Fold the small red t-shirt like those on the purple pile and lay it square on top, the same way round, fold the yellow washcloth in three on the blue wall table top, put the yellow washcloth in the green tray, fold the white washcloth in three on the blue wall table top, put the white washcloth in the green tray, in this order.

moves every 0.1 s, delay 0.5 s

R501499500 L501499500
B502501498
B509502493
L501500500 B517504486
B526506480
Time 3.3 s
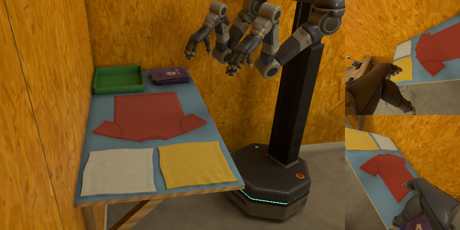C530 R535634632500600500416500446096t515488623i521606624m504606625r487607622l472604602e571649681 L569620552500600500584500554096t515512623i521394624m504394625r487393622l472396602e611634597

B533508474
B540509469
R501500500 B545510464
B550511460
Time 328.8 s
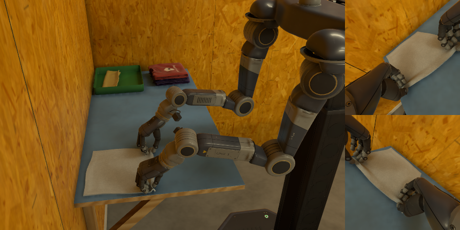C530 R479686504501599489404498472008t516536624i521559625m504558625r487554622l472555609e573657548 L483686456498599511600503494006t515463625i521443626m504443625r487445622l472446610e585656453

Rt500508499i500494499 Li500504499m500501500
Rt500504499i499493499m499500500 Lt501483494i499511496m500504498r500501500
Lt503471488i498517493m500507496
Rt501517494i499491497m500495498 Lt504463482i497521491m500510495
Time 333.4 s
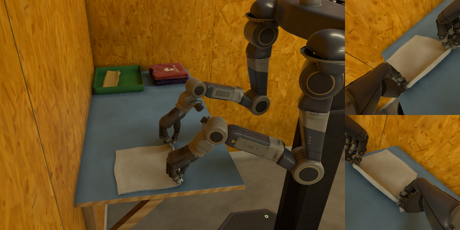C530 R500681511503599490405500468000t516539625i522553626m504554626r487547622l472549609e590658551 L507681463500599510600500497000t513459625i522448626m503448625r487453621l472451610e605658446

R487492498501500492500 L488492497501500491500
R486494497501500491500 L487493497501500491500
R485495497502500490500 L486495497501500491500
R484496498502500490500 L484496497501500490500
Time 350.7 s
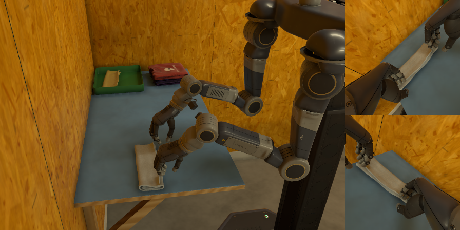C530 R491675507499599489404496472019t515530624i521564625m504564626r488564622l472566609e581658549 L497675464499599513598504480019t515470625i521436625m504437625r487436622l472434609e593657450

L499499500
hold
hold
R500502500t500495500i500504500m500504500r500505500l500505500 L500502500t500503499i500496500m500496500r500496500l500496500
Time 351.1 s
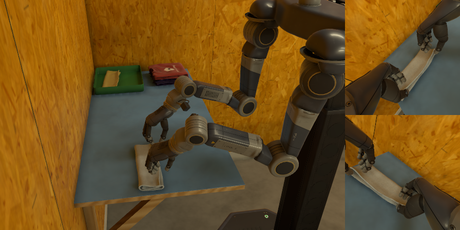C530 R484674503498599489403495476019t515530624i521564625m504564626r488564622l472566609e574657548 L491674465500599517596505472019t515470625i521436625m504437625r487436622l472434609e586656453

R498504500t500488500i500512500m500512500r500510500l501511500 L498504500500500501500t500512499i500488500m500488500r501490500l500488500
R497506500i500511500r500510500l500511500 L498506499t500511500r500490500
R497506500r500507500 L498507499r500493500
R498507500500500501500l500502500 L498507500
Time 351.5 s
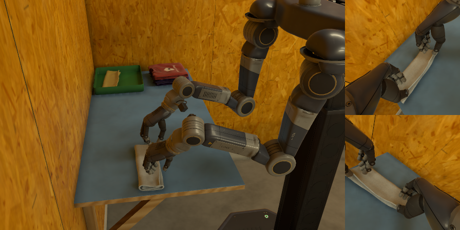C530 R484674503497599489403495477019t515530624i521564625m504564626r488564622l472566609e574657547 L491674465500599517596505472019t515470625i521436625m504437625r487436622l472434609e585656453

R498508499 L498508500500500501500
R498509499 L499509500
R498509500499500501500 L499508500
R499509500 L499509500
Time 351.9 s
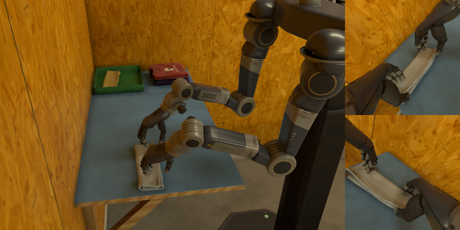C530 R482677503497599489403495477041t515519624i521575625m504575626r487574622l472577609e574657547 L489677464499599517596506472041t515481624i521425625m504425625r487426622l472423609e586656453

R500509500 L499509500500500501500
R500508500 L500508500
R500507500 L500507500
R500506500 L501506500
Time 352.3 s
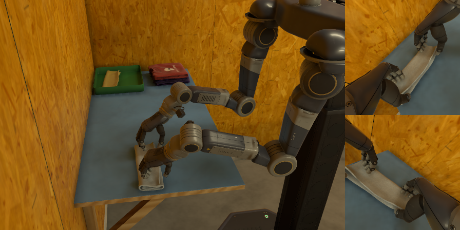C530 R481681502496599488403493476042t515518624i521575625m504576626r487576622l472578609e575657548 L488681464499599517596506472042t515482625i521424625m504425625r487425622l472422609e586656453

R501506500 L501506500
Lr500499500
Rr500501500
hold
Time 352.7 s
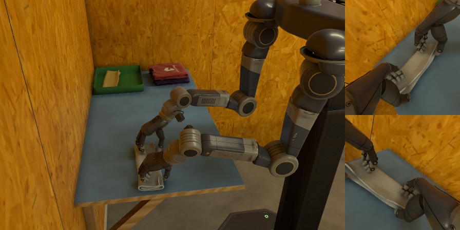C530 R480685502496599488403493477042t515518624i521575625m504575625r487576622l472578609e576657548 L488685464498599517596507472042t515482625i521425625m504425625r487425622l472422609e587656452

Lm500499501
R501504500t500504500i500496500m500497500r500496500l500497500 L501504500t500495500i500503501m500503501r500503500l500504500
Rt500505500i500495500m500496500l500496500 Lt500494500i500504501m500504501r500505500l500505500
R500505500i500495500m500496500r500495500l500496500 L500505499i500505500m500505500l500505500
Rt500504500i500495500m500496500r500495500l500496500 Lt500495500i500507500m500505500r500505500l500505500
R502505501i500495500m500496501r500496500l500495500 L502505499t500495500i500507500m500505500r500505500l500505500
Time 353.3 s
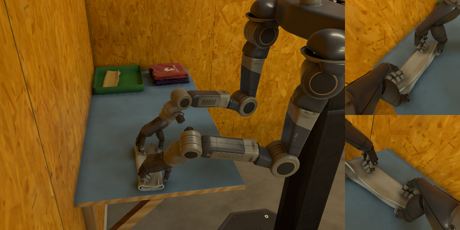C530 R480685502495599488403492477042t515518624i521575625m504575625r488575621l472578609e576657548 L487685464497599517596508472041t515482625i521425625m504426625r487425621l472422609e588656452

R502505501t500503500i500495500r500495500l500495500 L502505499500500498500t500495500i500507500l500505500
R501505501t500504500i500494500m500496501r500495500l500495500 L501505499t500495499i500508499m500504500r500505500l500505500
R501505501i500494499m500496500r500495500l500494500 Lt500495500i500509499m500504501r500505500l501505500
R501505501t500504500i500493499m500496500r500495500l500494500 L502505498i500508499m500504501r500505500l501506500
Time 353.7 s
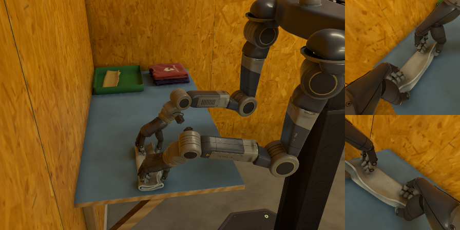C530 R479686502494599488403491477033t515523624i521570625m504571624r488571621l472573609e576657548 L487685465496599517595508472031t515476625i521430626m504430625r488429621l472428609e587656452

Rt500504500i500493499m500496500r500495500l500494500 L502505498t500497500i500508499m500504500r500505500l500505500
R501505501t500504500i500495500m500496501r500495500l500494500 L501506498t499495500i500507499m500505500r500505500l500505500
Rt499504500i500495500m500497501r500495500l500494500 Li499507499m500505500r500506500l500505500
R501506501t499505500i500494500m500496501r500495500l501494500 L501506497t499494499i499507499r500506500l500505500
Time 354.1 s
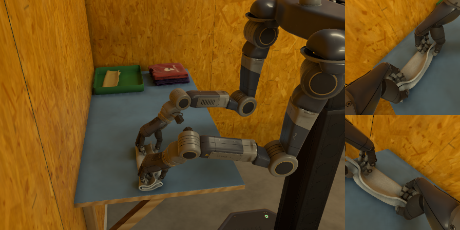C530 R479685502494599487403491476025t515527624i521566626m504567625r488566622l472566610e575657548 L486685465496598517595508471019t515470624i521437626m504434625r488434622l472435609e586656452

R501506501t500506500i499493500m500496501r500494500l501494500 Lt499493499i500507499r500506499l500505500
R501506501t500507499i499492499m500495500r500494500l500494500 L502506497t499493499i500508499m500499500r500507499l500505500
Rt500508499i500491499m500495500r500494499l500495499 Lt500491497i499507497m500502499r500502499l500502500
Rt500504499i500493499m500495500r500493499 L502507497t501477491i498514494m500506498r500504498l500501500
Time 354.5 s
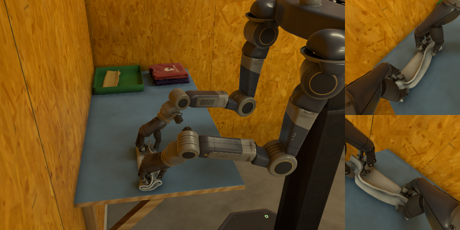C530 R478685502494599487403491476016t515530625i522560626m504562625r488560622l472557610e574657548 L485685465496598517595509471011t516467625i521442626m504439625r488439622l472443609e586656453

Rt501506499m500499500r500494499l500501500 Lt503466485i498519491m500510497r500505498l500501500
Rt502519494i499489496m500496498r500494500l500500501 Lt503466484i498521491r500504498
Rt503532488i498483493m500493497
Rt505538483i497479490m500491496l500499500 L503506497i497521491
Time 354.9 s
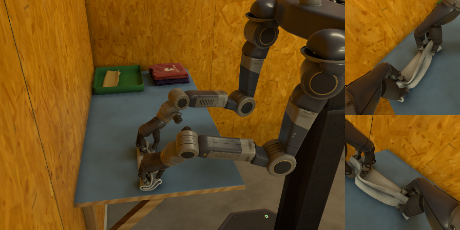C530 R478685502494599487403491476011t514531625i521556627m504558625r488555622l472550609e574657547 L485685465497598517595508471009t516466625i521445627m505440625r488441622l472448609e585656453

Rr501494497
Rr501494497 Lm500509496
Rt504536483
Rl500499500 Li499522491
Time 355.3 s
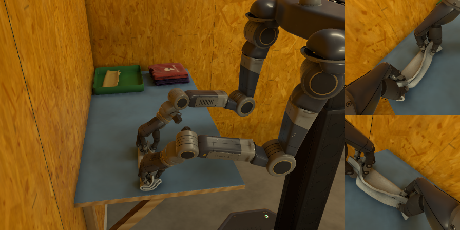C530 R478685502494599487403491476007t515533625i522553626m504555625r487550623l472550610e574657547 L485685465497598517595508471004t518463625i525445626m505442625r488443621l472448609e585656453

hold
R502505502 L502504496
R502503502 L502502497t503467484
R502500501m500492496 L501500497
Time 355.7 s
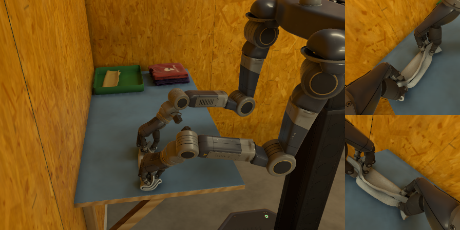C530 R478685502495599487403492476005t516534625i523553626m504555625r487547621l472549610e574657547 L485685465497598517595508471004t515462624i521444627m504442625r488444620l472449609e585656453

R501498501 L501498497
R500495501 L500495497
R500493501 L499493498i497522490
R499492501 L499492498
R499492501r501498499 L499492499
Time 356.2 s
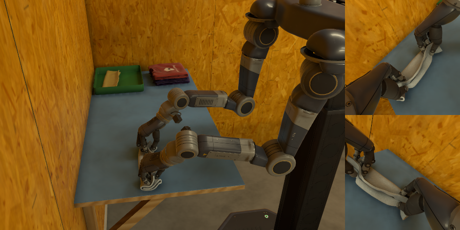C530 R478685502495599488403493476005t516535625i523553626m504555624r488546621l472549610e573657547 L485685465498598517595507471004t516462624i522445627m504442625r488444620l472449609e585656453

R499492501 L498492499
R498492500 L498492498
R498492500 L497492498
R498493501 L497493499
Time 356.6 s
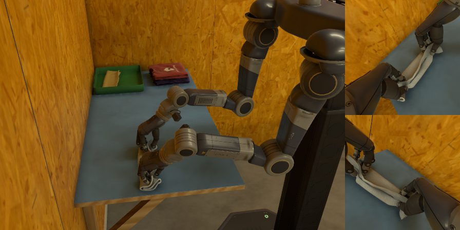C530 R477682502496599488403493477004t516535625i524554627m503554624r488546621l472549610e572657547 L484682464498599517596507472003t515461624i521444627m504442625r488445620l472449609e583655453

R498494501 L498495499
R498495501 L499495499
hold
R500499501 L500498499
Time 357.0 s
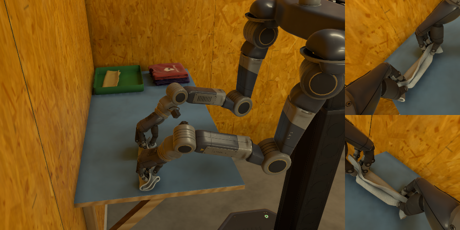C530 R476679501496599488403493477004t516535625i524554627m503554624r488545620l472549610e570656546 L483679464498599517596507472003t515461624i521444627m504442625r488445620l472449609e581655454

hold
hold
R500496501 L500496499500500501500
R499492501500500501500 L499493499500500502500
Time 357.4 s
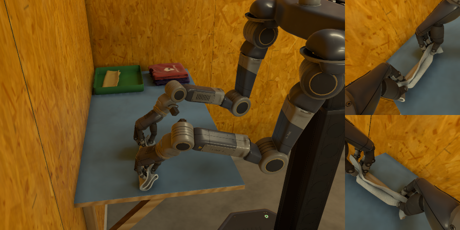C530 R475677501496599488403493477004t516535625i524554627m503554624r488545620l472549610e569656546 L482677464498599517596507471003t515461624i521444627m504442625r488445620l472449609e580654454

R498490500500500502500 L498490498499500503500
R497489500500500502500i495478490 L497489498499500503500
R497487500500500502500 L497487498499500503500
R497486501500500503500 L497486499499500503500
R497486500 L497486499500500503500
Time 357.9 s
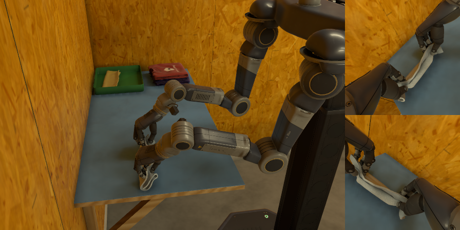C530 R475676501496599488403493477004t516535625i524554627m503554624r488545620l472549610e568656546 L481676464497598517595508471003t515461624i521444627m504442625r488445620l472449609e579654454

R496485500500500502500 L497485498500500503500
R496484500500500503500 L496485498499499503500
R497485500 L496485499499499504500
R497485500500500502500 L497485499499500504500
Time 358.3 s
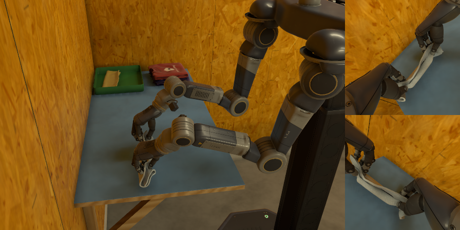C530 R473670501492599487403489477004t516535625i523554627m503554624r488545620l472549610e567655546 L479670464492598516595512471003t515461624i521444627m504442625r488445620l472449609e578654454

R496485500500500503500 L497485499499500503500
R497486500500500502500 L497485499499500503500
R497486500500500502500 L497486499499500503500
R497487500 L498487499499500503500
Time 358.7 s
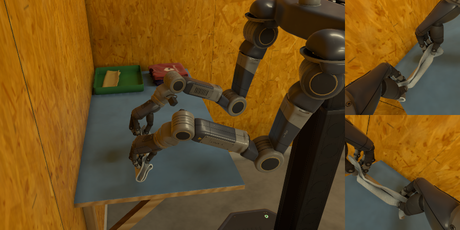C530 R471664501489599487404486477004t516535625i523554627m503555624r488545620l472549610e564654545 L477664463487598515594517472003t515461624i521444627m504442625r488445620l472449609e576653455

R498488500500500502500 L498488498499500503500
R498490500 L498489498500500503500
R499492500500500501500 L499491499500500502500m500509496
R500495501 L500495499
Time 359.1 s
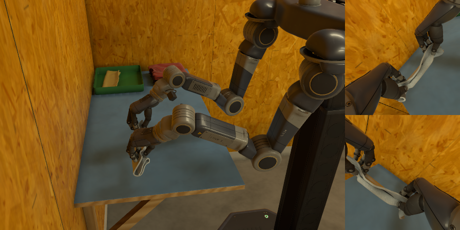C530 R469658501486598487404483477004t516535625i523554627m503555625r488545620l472549610e561653544 L475658463483597514593521471003t515461624i521444627m504442625r488445620l472449609e574652455

hold
Ll500501500
hold
hold
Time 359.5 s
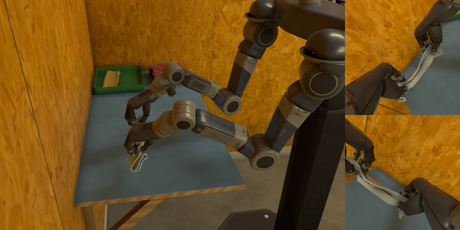C530 R468654500484598487404482477004t516536625i523554627m503555625r488545620l472549610e558653543 L474654463480597514593524471003t515461624i521444627m504442625r488445620l472449609e572652455

B500497499
B501490498
B502482497
R500500504 B502475495
B502468493
B503461491
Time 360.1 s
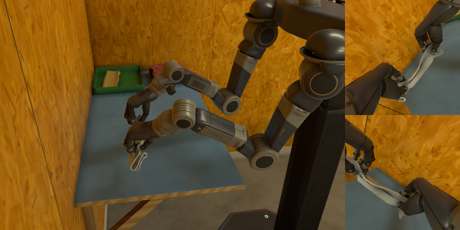C530 R468654500484598487404481477004t516536625i524555627m503555625r488545620l472549610e558652544 L474653463479597514593524471003t515461624i521444627m504442625r488445620l472449609e572652456

L501499501 B504455490
B504450490
R500500502 B504445489
B505441487
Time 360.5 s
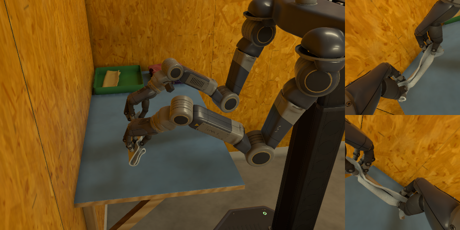C530 R465654513484598487404482478004t516536625i524554627m503555625r488545620l472549610e556652555 L471654475480597514592524470003t515461624i521444627m504442625r488445620l472449609e569652467

B505438486
B505435486
B505433486
B505431485
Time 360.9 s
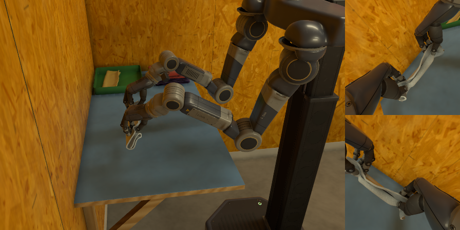C530 R462654536484598488404482481004t516536625i524554627m503555625r488545620l472549610e553652578 L466653498480597515591524467003t515461624i521444627m504442625r488445620l472449609e563652490

B505431485
Rm501491496 B505432486
B505434486
B505436486
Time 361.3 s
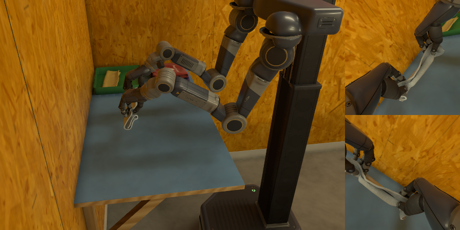C530 R457654570483598488403481485004t516536625i524554627m503555625r488545620l472549610e550652609 L460653532481597516590524463003t516461624i521444627m504442625r488445620l472449609e556652520

B505439487
B504443488
B504447488
B504452490
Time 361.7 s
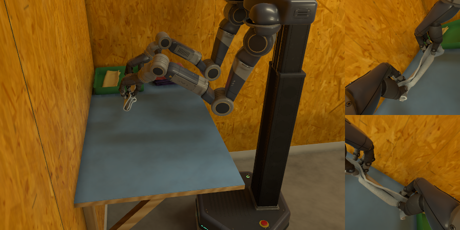C530 R454654607483598489402481490004t516536625i524554627m504555625r488545620l472549610e549652642 L455653569481597516588524459003t516461624i521444627m504442625r488445620l472449609e551652552

B503458491
B503465492
B503472494
B502479496
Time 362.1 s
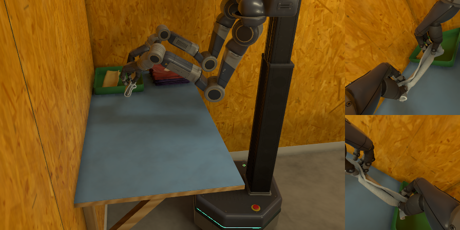C530 R453654640482598489402481494004t515536625i524554627m504555625r488545620l472549610e549652669 L452653602482597517586524456003t516461624i521444627m504442625r488445620l472449609e547652580

B501486497
B500493498
hold
hold
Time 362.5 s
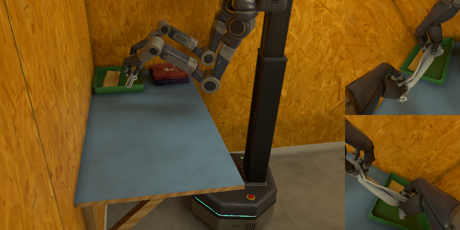C530 R452654662482598490402481496004t515536625i524554627m504555625r488545620l472549610e549652687 L451653624482597517585524453003t516461624i521444627m504443625r488445620l472449609e546652598

hold
hold
hold
hold
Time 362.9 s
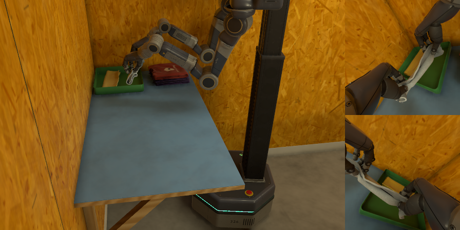C530 R453654668482598490402481497004t515536625i524554627m504555625r488545620l472549610e550652691 L451653630483597517585524453003t516461624i521444627m504443625r488445620l472449609e545652602

hold
hold
R496499505 L498499506
R491499512501499500500 L494500512501499500500
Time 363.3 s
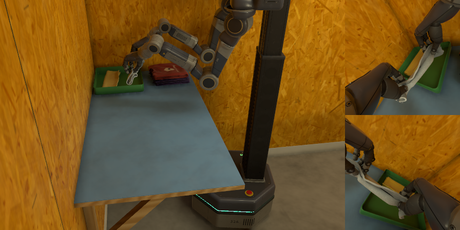C530 R453654667482598490402481497004t515536625i524554627m504555625r488545620l472549610e550652691 L451653629483597518585524453003t516461624i521444627m504443625r488445620l472449609e545652602

R489500516502499501500 L492500516
R488500517502499501500 L492499517500499500500
R487500517502498501500 L492499517500498500500
R487499518503498501500 L491500518501498501500
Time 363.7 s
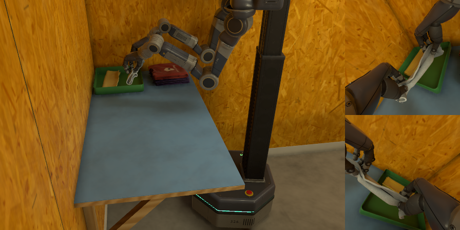C530 R452654668482598490402481497004t515536625i524554627m504555625r488545620l472549610e549652691 L450653630483597518585524453003t516461624i521444627m504443625r488445620l472450609e545651602

R487500518503499501500 L491501518501498501500
R486500518503499501500 L490500518501498500500
R486500518503498501500 L490500517501498500500
R487500517503498501500 L491501516501498501500
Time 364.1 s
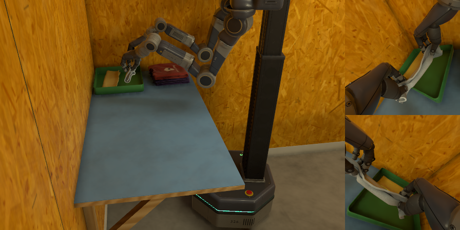C530 R445654677481598493402481494004t515536625i524554627m504555625r488545621l472549610e546651693 L446654639483597518586524455003t516461624i521444627m504443625r488445620l472450609e542649605

R488501515503498501500 L492501515502498501500
R489500514503498501500 L492501514502498500500
R490501512503498501500 L493501512501497500500
R490502510503498502500 L494502511
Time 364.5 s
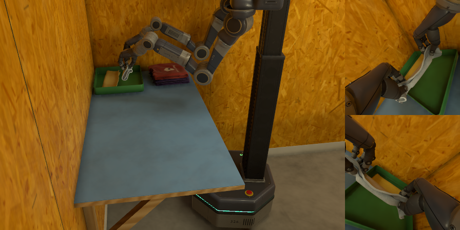C530 R439654684480598497402480491004t515536625i524554627m504555625r488545621l472549610e541648695 L441654646482597519587525458003t516461624i521444627m504443625r488445620l472450609e539647608

R492504509 L495504509501499501500
R493506508501500501500 L495506507
R493508506 L495508506500500501500
R494510505500500501500 L496510504499500502500
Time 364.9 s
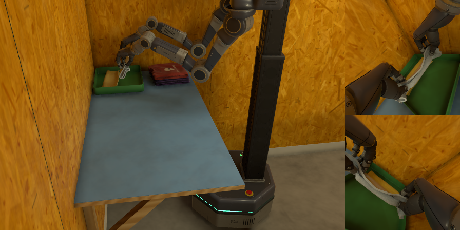C530 R434655690480598500403480487004t516536625i524554627m504555625r488545621l472549610e538646697 L437655653481596521589525462003t516461624i521444627m504443625r488445620l472450609e537645611

R497511503500500502500 L498511502
R499511501 L499511501
R500510500 L500510499
R501509499500500501500 L501510498500500501500
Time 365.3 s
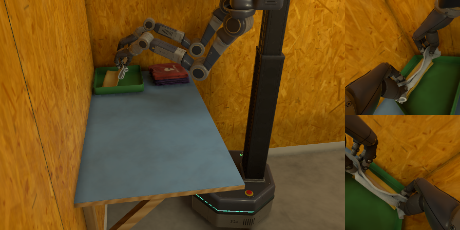C530 R429659694478598502403479486004t516536625i524554627m504555625r488545621l472549610e536645698 L434659657480596521589526462003t516461624i521444627m504443625r488445620l472450609e536644612

R501510499 L500510499
R501510500 L501510499500500501500
R500509500500500501500 L501509499
R500508499 L501509499
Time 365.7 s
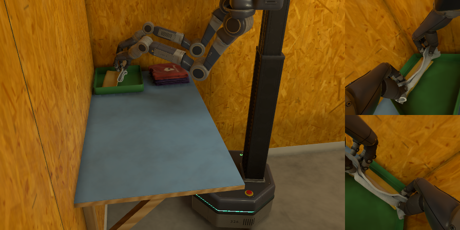C530 R428663695477597502404477486004t516536625i524554627m504555625r488545621l472549610e538646698 L433663658479596520589527462003t516461624i521444627m504443625r488445620l472450609e537644612

R501508499 L501508499
R501507500 L501506499500500501500
R501503500 L501503499
hold
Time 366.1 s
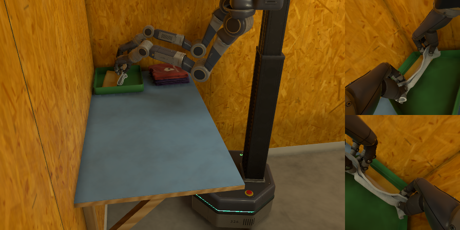C530 R428668695476597501404476486004t516536625i524554627m504555625r488545621l472549610e539647698 L433668657478595520588528462003t516461624i521444627m504443625r488445620l472450609e538645611

hold
hold
R503500500 L503500499
R505500500 L505500500
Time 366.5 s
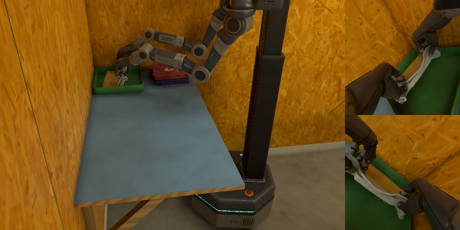C530 R428671695476597501404476486004t516536625i524554627m504555625r488545621l472549610e540647698 L433671657477595520588529462003t516461624i521444627m504443625r488445620l472450609e538646610

R507500501 L506501500
R507500501 L507501500
R507501500 L507501500
R508502500 L507502500
R508503501 L507504500
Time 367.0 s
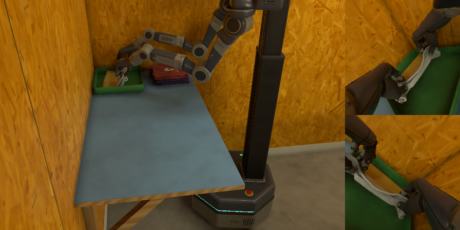C530 R429671695476597501404476486004t516536625i524554627m504555625r488545621l472549610e541648698 L434671658477595520588529462003t516461624i521444627m504443625r488445620l472450609e539647610

R507504501 L506504500
R506505501 L506505500
R506505500 L506506500
R506506500 L506506500
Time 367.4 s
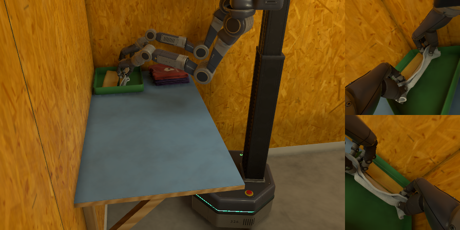C530 R432672695476597501404476486004t516536625i524554627m504555625r488545621l472549610e544649698 L437673658477595520588529462003t516461624i521444627m504443625r488445620l472450609e541648609

R506507501 L506506500
R506507501 L505507499
R505507500 L504507499
R504507500 L504506500
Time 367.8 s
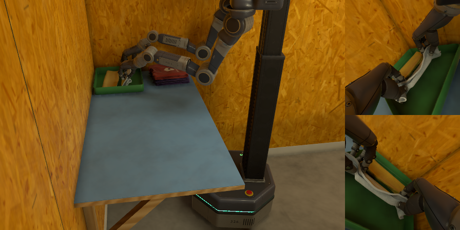C530 R434674696476597501404476486004t516536625i524554627m504555625r488545621l472549610e546651697 L439675658477595520588529462003t516461624i521444627m504443625r488445620l472450609e544649609

R504506500 L504506500
R503505500 L503505499
R503505500 L503505499
R503505500 L503505499
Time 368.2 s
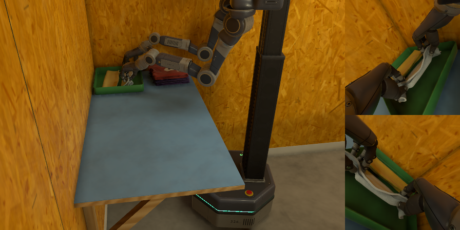C530 R436678696476597501404476486004t516536625i524554627m504555625r488545621l472549610e549652697 L440678658477595520588529462003t516461624i521444627m504443625r488445620l472450609e545650608

R502504500 L502504500
R501502500
L501500499
R501499500
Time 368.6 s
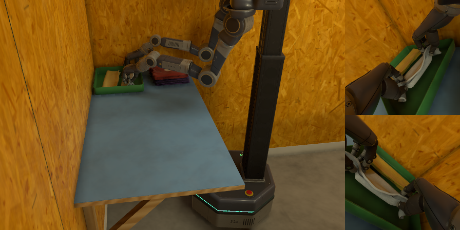C530 R438681696476597501404476486004t516536625i524554627m504555625r488545621l472549610e551653697 L442681659477595520588529462003t516461624i521444627m504443625r488445620l472450609e547651607

hold
Rm501491496r500499499
Rt502526489i496485493m501495497r499503500l500504500 L501499499500500499500t502478490i499516493m501505498r500498501l500496500
R501499500501500499500t500509496i498499498m500503499r499510501l499513501 Lt500495497i500503497m501499499r500494501l499490501
